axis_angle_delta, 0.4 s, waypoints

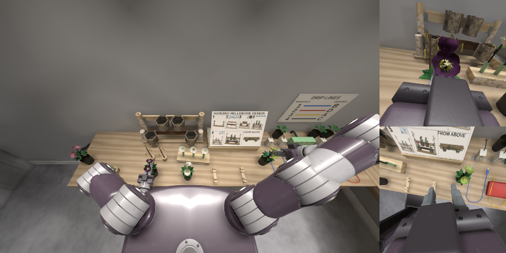R 349 -510 1154, 47 16 -87, 32 -95 0, 40. L 351 275 950, 100 -7 0, -7 -100 -2, 9. Base. Head 0 52. Camera 17 -1 1808, 62 0 -78, 0 -100 0

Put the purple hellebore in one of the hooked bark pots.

right position: 0.0 0.0 0.0; rotation: 0.46 -0.47 -0.76 0.3
left position: 0.2 0.0 3.0; rotation: -0.92 -0.29 0.28 0.2; gripper: 0.0
base: 0.0 -0.1 0.0
